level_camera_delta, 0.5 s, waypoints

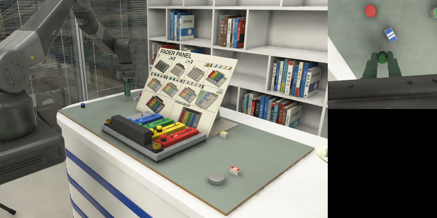R -185 420 1391, 0 100 0, 45 0 -89, 18. Base. Camera 465, 0 34 94, 100 1 0

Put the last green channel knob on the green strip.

R533463385500500500482 B500500500
